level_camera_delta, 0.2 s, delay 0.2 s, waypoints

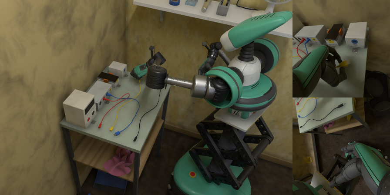R 424 978 1253, 7 24 -97, -62 77 15, 96, tips 15 -12 123, 21 106 124, 4 106 125, -13 107 122, -28 104 102. L 9 1061 1345, -9 94 32, 96 0 28, 5, tips 18 -32 107, 19 -60 109, 6 -45 63, -10 -43 56, -22 -42 51. Base. Camera 1901, 4 68 73, 100 -6 0

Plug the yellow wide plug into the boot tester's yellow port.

R500500500500500500500 L481481485499446500495t500490495i502511493m500501500r500500500l501501501 B500500500
